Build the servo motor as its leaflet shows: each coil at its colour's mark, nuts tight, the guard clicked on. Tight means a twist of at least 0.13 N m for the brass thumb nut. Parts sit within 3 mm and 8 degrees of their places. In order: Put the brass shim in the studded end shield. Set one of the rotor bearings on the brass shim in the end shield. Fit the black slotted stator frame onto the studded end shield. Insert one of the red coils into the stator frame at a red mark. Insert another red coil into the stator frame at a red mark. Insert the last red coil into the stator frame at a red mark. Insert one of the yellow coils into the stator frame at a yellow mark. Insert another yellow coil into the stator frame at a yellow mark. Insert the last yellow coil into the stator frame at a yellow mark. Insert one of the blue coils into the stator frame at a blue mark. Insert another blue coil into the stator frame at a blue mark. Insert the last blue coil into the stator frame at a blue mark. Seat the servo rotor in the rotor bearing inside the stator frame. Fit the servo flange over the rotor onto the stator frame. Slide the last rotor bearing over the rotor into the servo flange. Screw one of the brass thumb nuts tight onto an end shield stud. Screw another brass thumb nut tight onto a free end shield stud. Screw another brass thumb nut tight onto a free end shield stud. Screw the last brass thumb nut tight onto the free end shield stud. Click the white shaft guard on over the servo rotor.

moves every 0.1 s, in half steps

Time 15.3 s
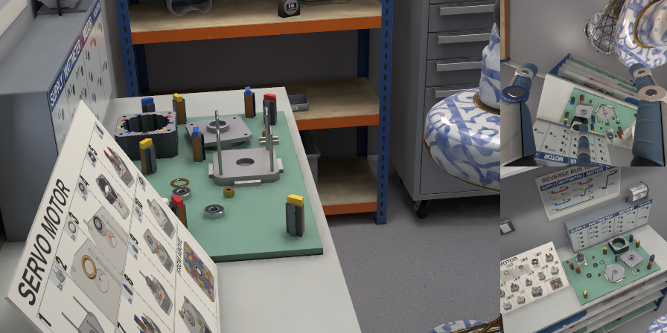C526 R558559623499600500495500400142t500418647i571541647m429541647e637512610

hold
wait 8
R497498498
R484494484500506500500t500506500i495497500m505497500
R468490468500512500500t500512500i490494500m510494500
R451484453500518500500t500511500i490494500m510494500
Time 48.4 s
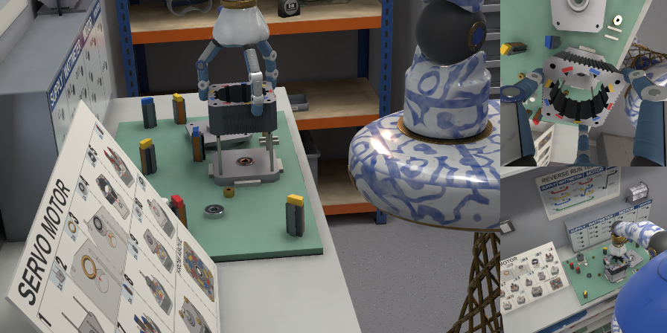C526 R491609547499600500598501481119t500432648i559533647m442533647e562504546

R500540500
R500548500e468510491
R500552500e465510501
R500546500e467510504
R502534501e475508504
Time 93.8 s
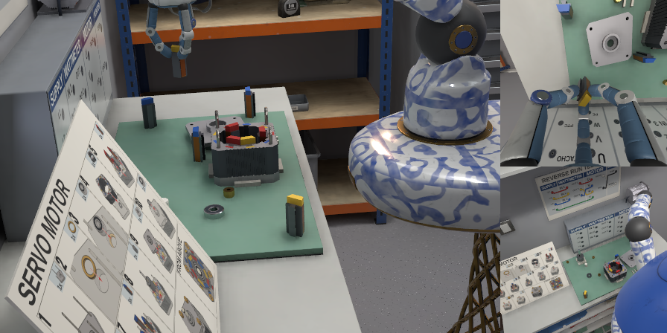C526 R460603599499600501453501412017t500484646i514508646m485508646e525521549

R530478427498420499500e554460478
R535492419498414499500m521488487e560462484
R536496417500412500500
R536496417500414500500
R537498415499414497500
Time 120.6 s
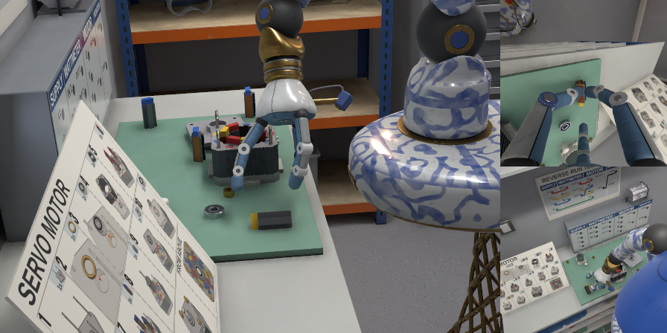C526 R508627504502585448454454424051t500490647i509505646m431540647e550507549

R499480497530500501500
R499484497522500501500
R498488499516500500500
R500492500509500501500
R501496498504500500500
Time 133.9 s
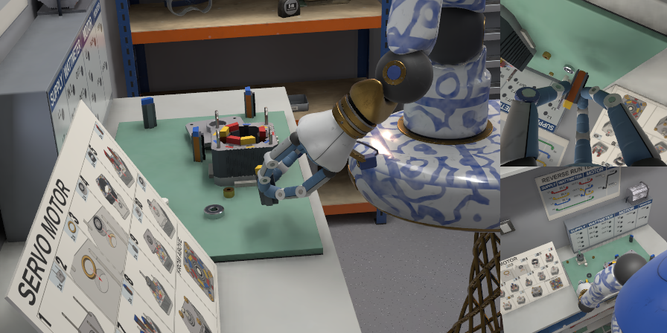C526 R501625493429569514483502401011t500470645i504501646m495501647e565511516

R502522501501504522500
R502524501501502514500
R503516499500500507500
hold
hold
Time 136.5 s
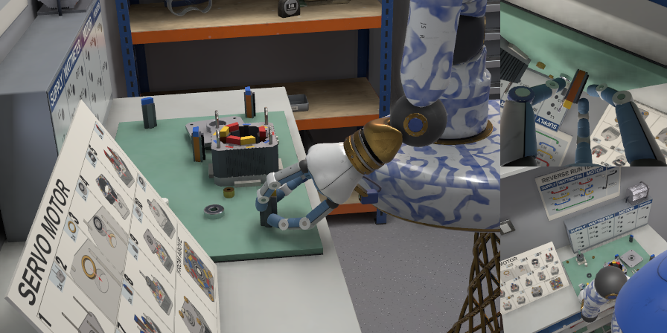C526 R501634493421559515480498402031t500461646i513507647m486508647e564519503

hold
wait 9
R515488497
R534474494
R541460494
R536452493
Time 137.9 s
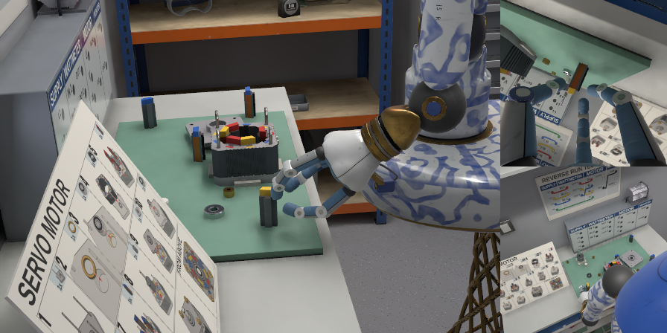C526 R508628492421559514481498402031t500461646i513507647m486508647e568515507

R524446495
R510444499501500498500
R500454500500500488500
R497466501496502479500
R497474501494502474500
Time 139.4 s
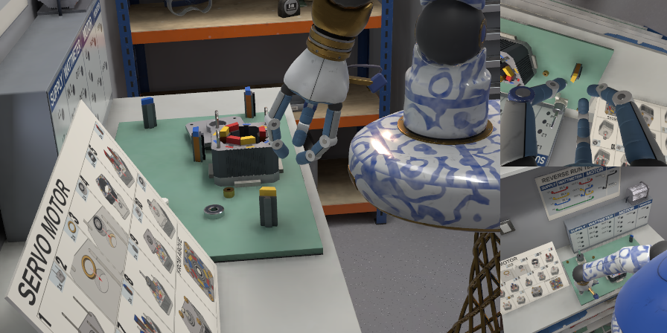C526 R509609491471596504480498402031t500461646i513507647m486508647e570503541

R497492501496500470500
R496492500495500472500
R496492500494500471500
R497494501494500474500
R497494501495500481500
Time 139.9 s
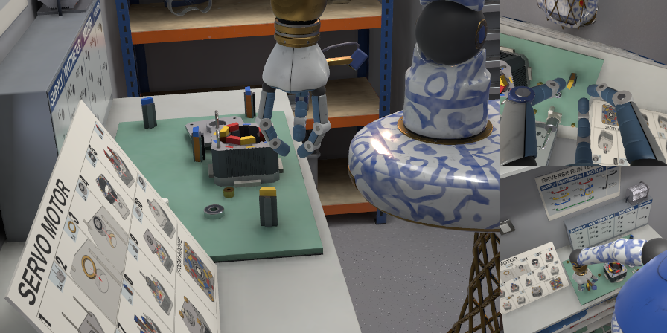C526 R509608491494600501479499402030t500461646i513507647m487508647e565504538

R499496502499500490500
hold
hold
hold
R493492505500496500500t500510500i512507500m488507500
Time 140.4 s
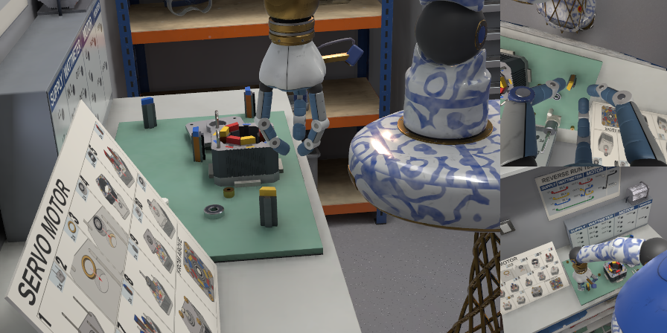C526 R509607492499600500480500402030t500461646i513507647m487508647e564504537

R485486510498494499500
R477490512498490499500i510506500
R470498515500486500500
R469510517502482501500
R472524516502476501500
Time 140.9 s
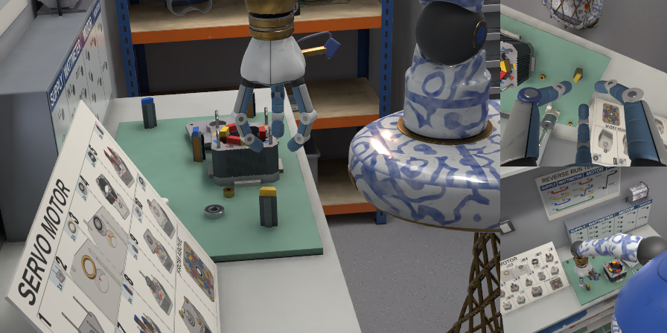C526 R502607496499600500493500400041t500471646i525514647m475514647e562505537

R477550512500468500500
R483572509499462502500
R492572507499470502500
R498556503500484500500e479512472
R500530500
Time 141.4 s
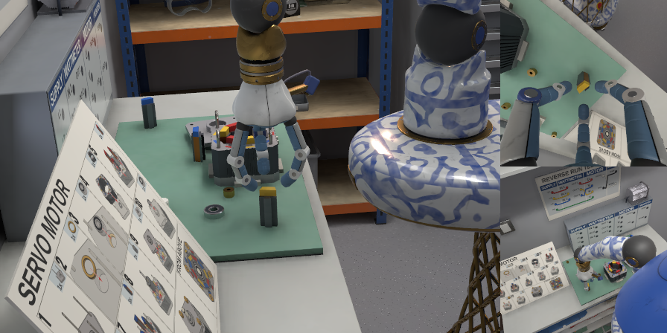C526 R499622497499600500516500401042t500471646i525514647m475515647e554508530

R501510498
R502500501499500502500
hold
hold
R500514500500498500500t500502501i497499500m503498500
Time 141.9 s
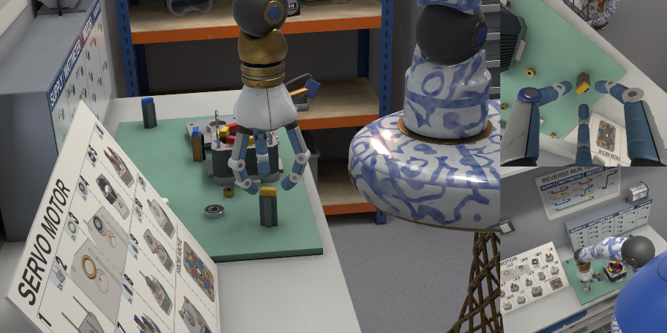C526 R499623497499600500517500401042t500471646i525514647m475514647e554508529

R500530500500496500500t500504501i495497500m505497500
R500532500500496500500t500504500
R500524500500496500500t500506500i495497500m505497500
R501512503t500506500i495497500m505497500
Rt500505500i495497500m505497500
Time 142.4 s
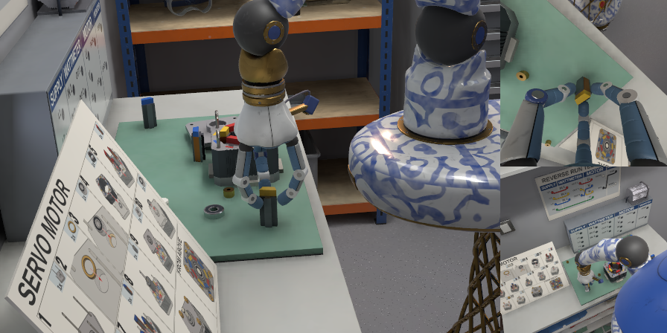C526 R499630497499600500520500402026t500479647i518510647m482510647e551510527

Rt500506500i495497500m505497500
Rt500506500i495497500m505497500
Rt500503499i499500499m501500499
Rt500506497i490494495m509495495
Rt500512493i482490489m517490489
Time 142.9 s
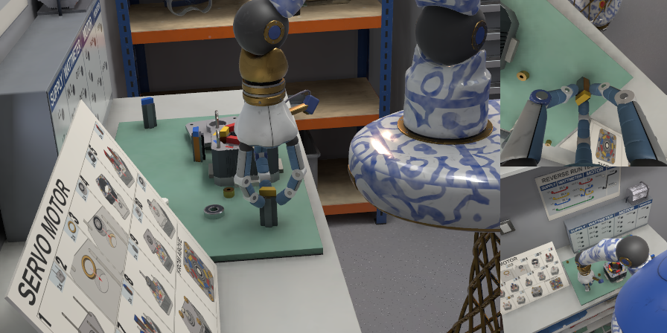C526 R499630497499600500520500402020t500483647i516509647m485509647e551510527

Rt500517491i476486485m523487486
Ri477488485
Rt500515492i477489486
hold
R500494500
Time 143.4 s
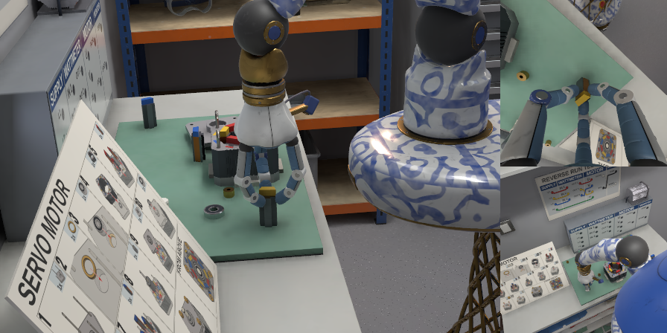C526 R499630497499600500520500402017t500484646i515507646m485508646e551510527

R500488500i477490486
R500474500500504500500
R500458500500512500500
R501440503500538500500
R500432507500564500500
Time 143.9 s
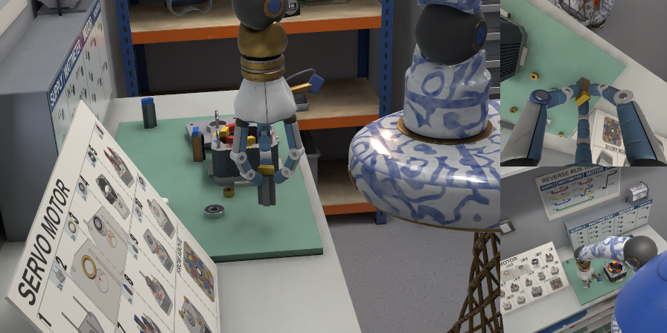C526 R499621498499600500507500400017t500484646i515508646m485508646e555508531

R500430512500580500500
R497434517500588500500
R497444526501590498500
R498454531501590498500
R499466538500592500500
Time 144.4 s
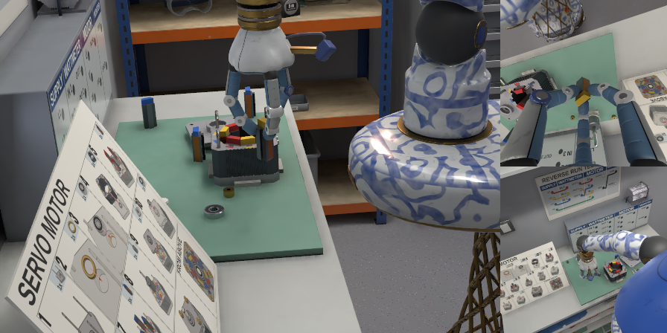C526 R499604504499600500427499431017t500484646i515508646m485508646e563504539

R497476545500592500500i476491486m522489487
R497486549500592500500
R496494551501592498500
R496498551501592498500
R497498549500592500500
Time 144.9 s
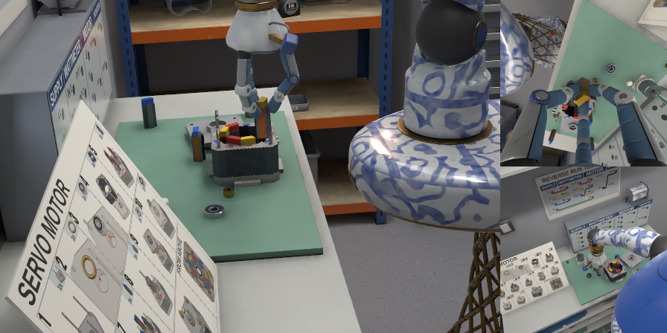C526 R498602517499600500401499511017t500484646i515508646m485508646e566503545

R497498549500592500500
R497500549500590500500
R496500551500590500500
R497498554500592500500
R497498556502592501500
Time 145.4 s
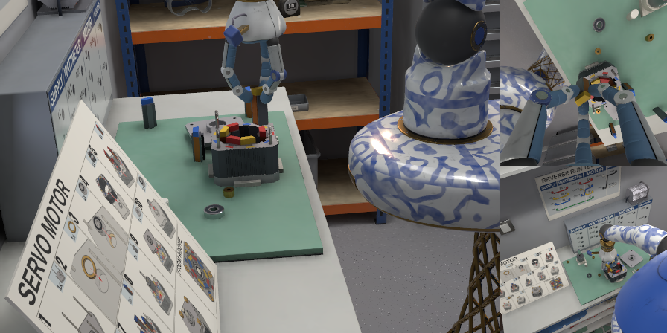C526 R497602530499600499436500577017t500484646i515508646m485508646e568503549

R496498555503592499500
R496500558500592500500
R496504562500590500500t500514493m523490487
R495512564500586500500
R495522557500576500500
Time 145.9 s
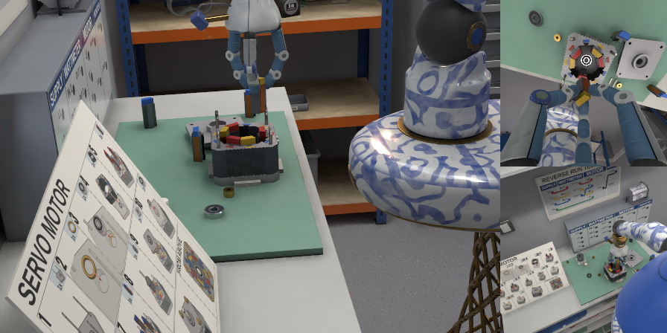C526 R496603546499600500515501599017t500484646i515508646m485509646e569503552

R498530540503558499500
R500532521503536499500
R500520507502518501500
hold
R500498500
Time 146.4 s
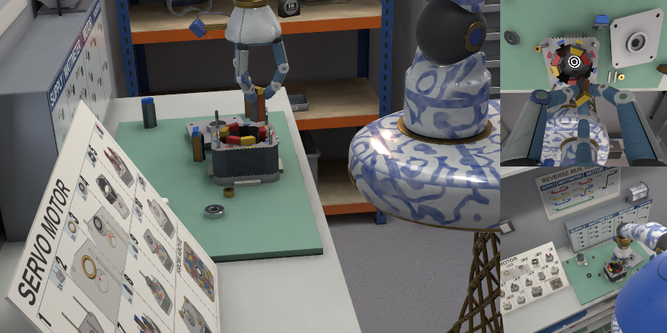C526 R496609552499600501545500589017t500484646i515508646m485509646e566503550

R500498500500498500500
hold
hold
R497504498502506497500i476491486m524490486
R495510497505512496500
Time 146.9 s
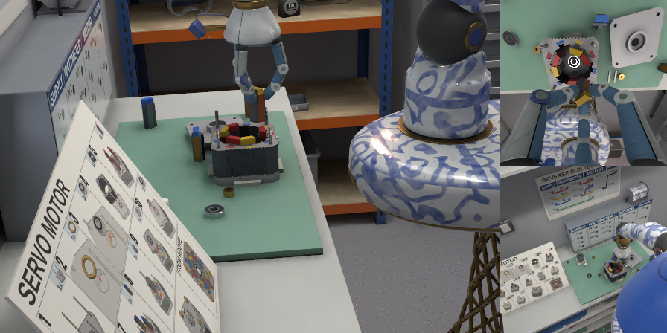C526 R496609552500600501546499589017t500484646i515509646m485509646e565503549

R498514496
R501512498
R502512501
R500512500e490504485
R500512500e490504485
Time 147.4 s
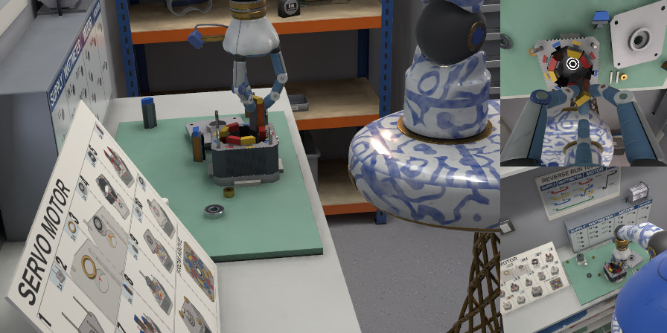C526 R496614552501600503549497587017t500484645i515509646m485509646e561504546

R500510500500500500500e491502492
Re494502499
hold
Rt500513494i475492486
hold
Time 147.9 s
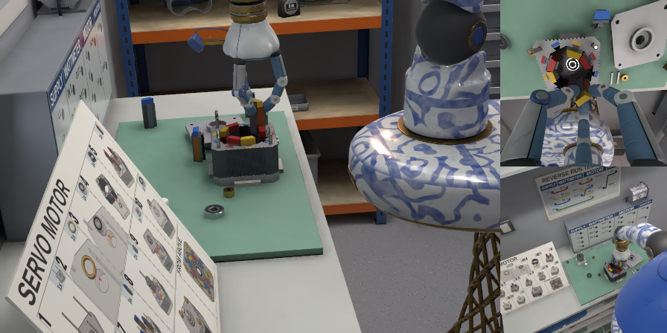C526 R496615552501600503549497587017t500484646i514509646m485509646e560504545

R500502500
R500512500
R500524500
R500528500
R500522500
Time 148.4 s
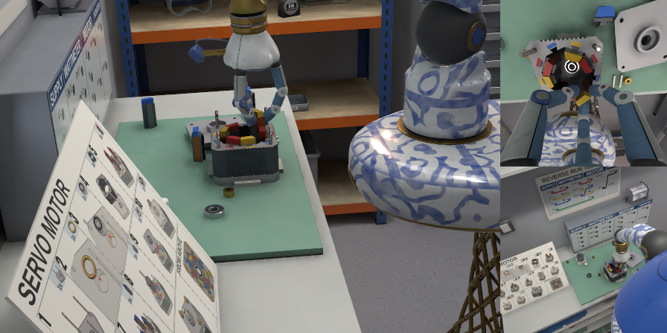C526 R496619552501600503549497587017t500485646i514509647m485509646e557505543

R500512500
hold
Rt500512494m524491486
hold
Rt500509496i481492490m519493490
R500500500t500503498i493497497m507497497
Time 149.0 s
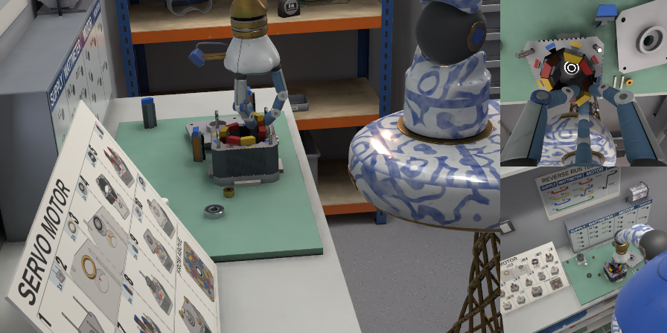C526 R496621552501600503549497587018t500484646i515509647m485509646e556505542

Rt500499500i500501500m499500500
R500500500t500499500i501501500m499500500
R500500500t500499500i501501500m499501500
Rt500498500i501501500m499501500
R500496500t500494500i505503500m496503500
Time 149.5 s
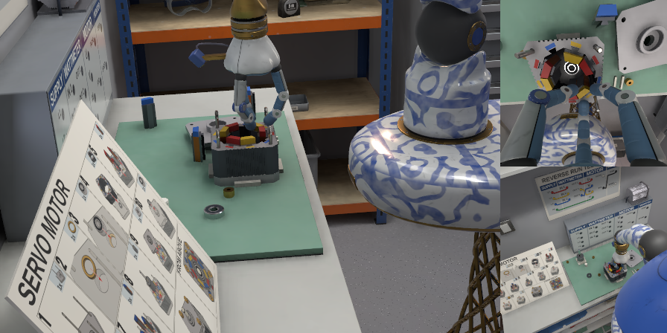C526 R496621552501600503549497587022t500482646i516510647m483510647e556505542

R500476500t500490501i508504500m492504500
R500450500
R500422500
R500402500t500498500
R500394500t500499500
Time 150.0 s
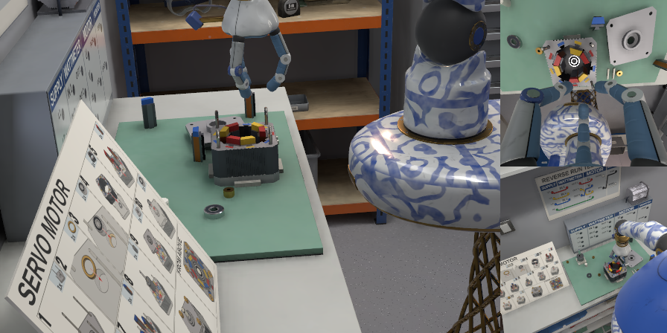C526 R495603552500600502549498587040t500472647i524514647m475514647e566503550

R500398500
R495418501501492498500t500499500
R484440504499482497500
R461458507499468497500
R444472514498456499500
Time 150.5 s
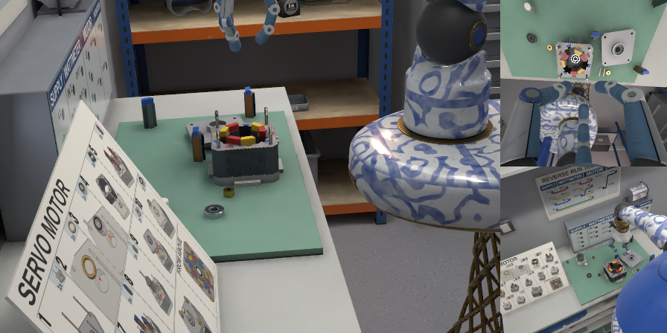C526 R490585553501600502533498594041t500471647i524514647m475514647e570503553

R444486514498456499500
R454496512499462502500
R462500510499466502500
R461502512499464502500
R448512514499458502500
